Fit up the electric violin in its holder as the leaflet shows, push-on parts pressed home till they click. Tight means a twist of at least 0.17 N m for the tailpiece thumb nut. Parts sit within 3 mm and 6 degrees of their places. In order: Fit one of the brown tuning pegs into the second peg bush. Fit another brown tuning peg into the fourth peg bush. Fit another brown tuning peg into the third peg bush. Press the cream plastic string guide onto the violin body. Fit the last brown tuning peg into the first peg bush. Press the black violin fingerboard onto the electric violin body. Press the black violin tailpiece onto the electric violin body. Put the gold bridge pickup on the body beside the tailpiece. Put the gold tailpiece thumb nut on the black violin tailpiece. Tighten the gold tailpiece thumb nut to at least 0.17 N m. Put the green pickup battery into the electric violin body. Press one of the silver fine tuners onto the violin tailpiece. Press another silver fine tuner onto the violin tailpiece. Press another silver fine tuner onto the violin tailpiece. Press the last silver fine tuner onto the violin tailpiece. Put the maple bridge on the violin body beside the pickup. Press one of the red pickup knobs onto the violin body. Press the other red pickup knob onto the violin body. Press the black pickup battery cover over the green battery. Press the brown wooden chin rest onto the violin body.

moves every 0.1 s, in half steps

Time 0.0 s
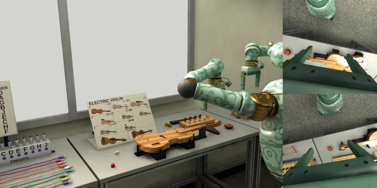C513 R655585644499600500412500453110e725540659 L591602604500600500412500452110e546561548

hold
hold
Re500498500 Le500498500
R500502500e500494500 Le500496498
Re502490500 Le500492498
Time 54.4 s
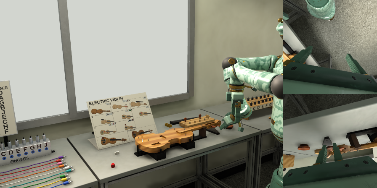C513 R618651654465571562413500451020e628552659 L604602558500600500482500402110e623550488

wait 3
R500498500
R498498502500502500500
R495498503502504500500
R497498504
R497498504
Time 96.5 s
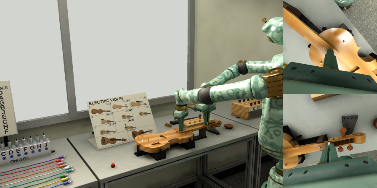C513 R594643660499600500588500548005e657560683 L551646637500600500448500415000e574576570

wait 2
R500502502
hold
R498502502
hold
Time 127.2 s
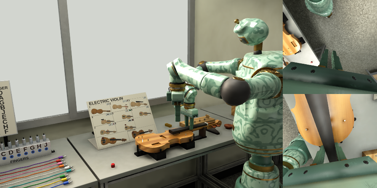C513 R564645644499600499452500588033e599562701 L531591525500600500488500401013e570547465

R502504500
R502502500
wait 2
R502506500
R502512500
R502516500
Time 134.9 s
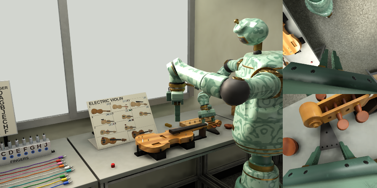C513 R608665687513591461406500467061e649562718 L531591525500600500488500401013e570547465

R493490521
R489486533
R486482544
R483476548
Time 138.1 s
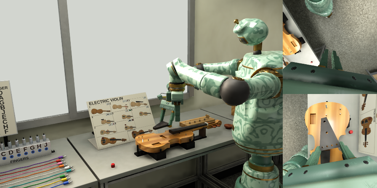C513 R524631628471593478436499577061e591564693 L531591525500600500488500401013e570547465

R415498417495530505500
R423504427495526505500
R450524451497520506500
R475540474497514506500
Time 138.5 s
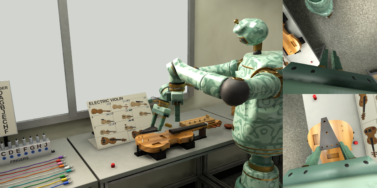C513 R511634615465592481450499587061e580568677 L531591525500600500488500401013e570547465

R493540493
R500528498
R500514500
R500508500
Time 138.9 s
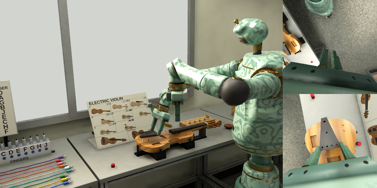C513 R510639614464591481452499588061e579572675 L531591525500600500488500401013e570547465

hold
R502500500
hold
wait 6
R502502502498502500500
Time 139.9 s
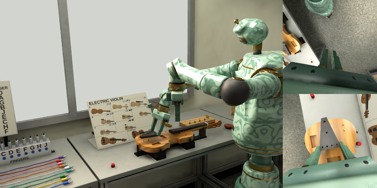C513 R510639614464591481452499588061e580572675 L531591525500600500488500401013e570547465

R503504505498502502500
hold
R502502502
R500506500498500500500
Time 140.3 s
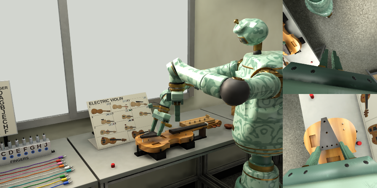C513 R510640615463591480453500588061e580573676 L531591525500600500488500401013e570547465

R500510500
R502510500
R502510498
R502510498
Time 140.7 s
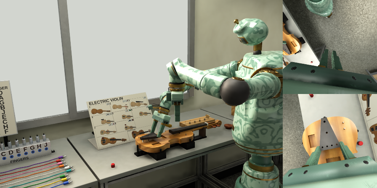C513 R510643615463591479453501588061e580575675 L531591525500600500488500401013e570547465

R500510500
R500510500
R502510500
R502510500e497498495
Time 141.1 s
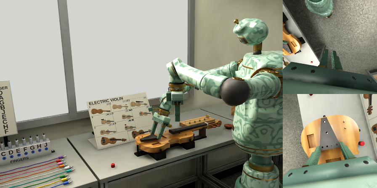C513 R510645615463591479453501588061e581576675 L531591525500600500488500401013e570547465

R500510500e499500496
R502508500
R502506500
R502504500
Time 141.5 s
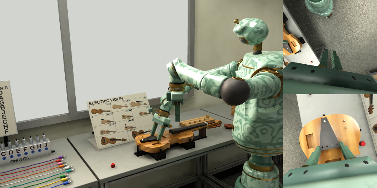C513 R510646615463591480453500588061e581576674 L531591525500600500488500401013e570547465

R502498500500500500500
hold
hold
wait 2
R500500500
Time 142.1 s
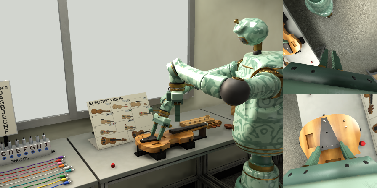C513 R510646615463591480453500588061e581576674 L531591525500600500488500401013e570547465

R500500500500500500510
R502500500500500500509
hold
hold
R502492502
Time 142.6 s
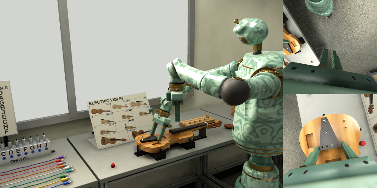C513 R511647615463591480453500588070e581576674 L531591525500600500488500401013e570547465

R507478505
R514464514500502498500
R521464537499508496500
R525470564497516492500
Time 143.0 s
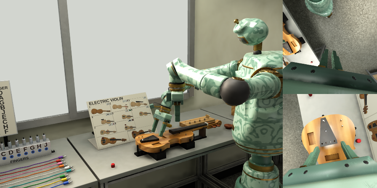C513 R513641619463591480455501589070e582573680 L531591525500600500488500401013e570547465

R528482589494526485500
R530492605493536481472
R533498614493542479500
R532500618493548479500
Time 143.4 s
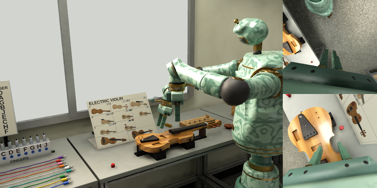C513 R519638640470594484478510597042e591570692 L531591525500600500488500401013e570547465

R532500618495552477500
R534502618497554475500
R532500618497556477500
R532502616499556480500
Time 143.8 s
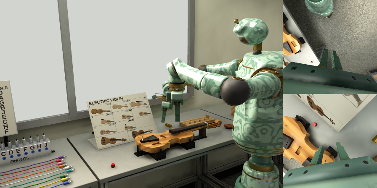C513 R526638665481598489520514597042e600568701 L531591525500600500488500401013e570547465

R532508618501556478500
R532516616503554480500
R533524612504552482500
R531532609504548484500
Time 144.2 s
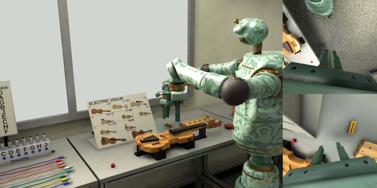C513 R533642690492600495558508581042e606568705 L531591525500600500488500401013e570547465

R527534599506540487500
R525536584505534491500
R519536565505524493500
R514532546505516495500
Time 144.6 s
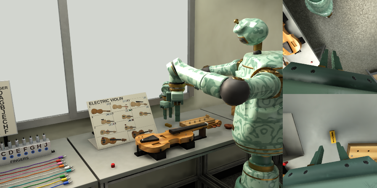C513 R538650708500600499577501564042e607571705 L531591525500600500488500401013e570547465

R507528523
R501520506502502500500
R500512500
hold
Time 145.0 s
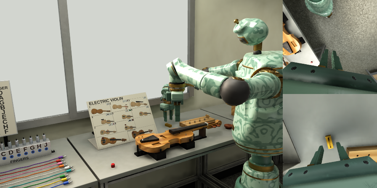C513 R539654711501600500579499561042e606573703 L531591525500600500488500401013e570547465

R500502498
hold
hold
hold
hold
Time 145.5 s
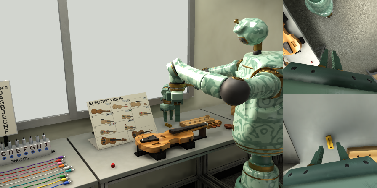C513 R539655711501600500579499561042e606573703 L531591525500600500488500401013e570547465

R502518500500502502500
R500536500499502504500
R500540500
R500528500500500502500
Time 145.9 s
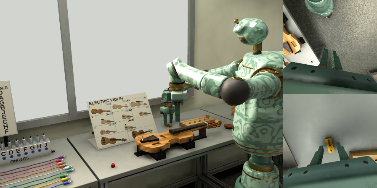C513 R539662711499600500580501560042e605577702 L531591525500600500488500401013e570547465

R502516500
hold
hold
hold
R500498500500500500460
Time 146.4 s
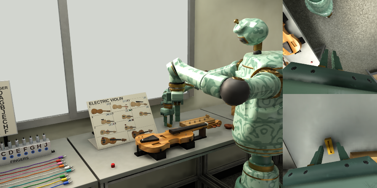C513 R539663711499600500580501560042e605578701 L531591525500600500488500401013e570547465

R500498500500500500460
R500498500500500500460
hold
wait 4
R501472496
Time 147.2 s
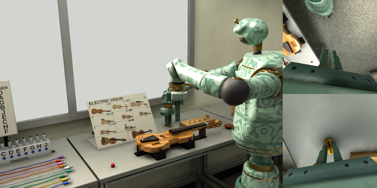C513 R539663711499600500580501560019e605578701 L531591525500600500488500401013e570547465

R498442488
R493422463500502500500
R489416434498504500500
R485414415498504500500e493454507
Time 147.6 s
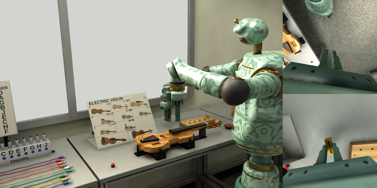C513 R537648703498600500581502559019e607570705 L531591525500600500488500401013e570547465

R483420405498506498500
R480432394500506498500
R477446386500506498500
R476464380498506498500
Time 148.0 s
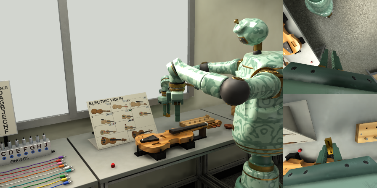C513 R533633681498600500583501556019e601563703 L531591525500600500488500401013e570547465

R477480376498506498500
R477494374500506500500
R477500374500506500500
R479506376500506500500
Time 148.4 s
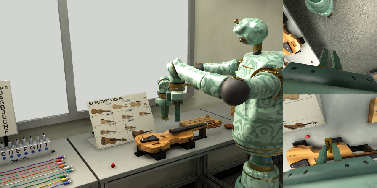C513 R528631655500600500586500552019e589564691 L531591525500600500488500401013e570547465

R479512376498506500500
R480516384
R482520395500504502500
R485526415
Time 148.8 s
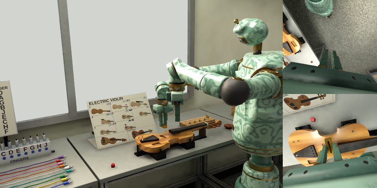C513 R524635630500600500587500549019e579568675 L531591525500600500488500401013e570547465

R488530438500502502500
R494528467
R499524490
R502516500
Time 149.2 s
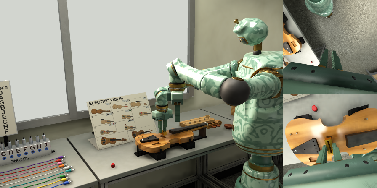C513 R522641621500600500588500548019e576572667 L531591525500600500488500401013e570547465

R502508500
hold
hold
hold
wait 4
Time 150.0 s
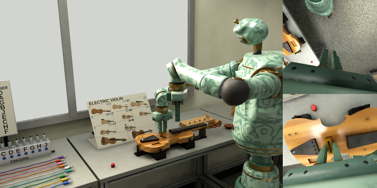C513 R522642621499600500588501548019e576573667 L531591525500600500488500401013e570547465

R502500500501500496500
R502502500502502488500
R504504499502502486500
R504506501501500490500
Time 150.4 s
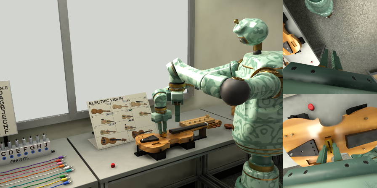C513 R522643621507600501588494547019e575572664 L531591525500600500488500401013e570547465

R504510501501500494500
R502510500
R500510500
R498506500
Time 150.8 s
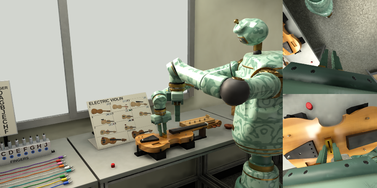C513 R522645621509600501588492547019e575573662 L531591525500600500488500401013e570547465

R498502502
R500502502499500506500
R502504500498500512500
R502508500498500514500
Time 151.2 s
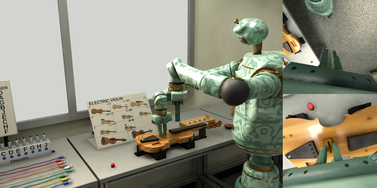C513 R522646621503600500588497547019e575574664 L531591525500600500488500401013e570547465

R502508500498500512500
R502508500
R502508500
R502506500
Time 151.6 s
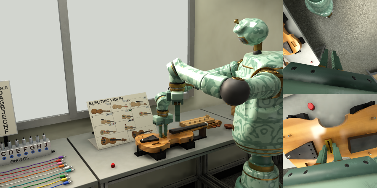C513 R522648621499600500588501547019e577576666 L531591525500600500488500401013e570547465

hold
hold
R500500500
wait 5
R502500500500500500510
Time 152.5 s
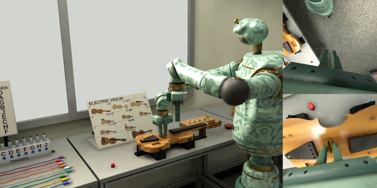C513 R522648621499600500588501547019e577576666 L531591525500600500488500401013e570547465

hold
R502498500
R500484500
R500466500500498500500
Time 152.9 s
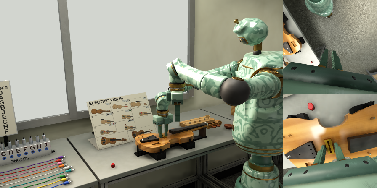C513 R522647621499600500588501547029e577575667 L531591525500600500488500401013e570547465

R500458500500484500500
R502460500500464500500
R502466500500448500500
R500474500500440498500
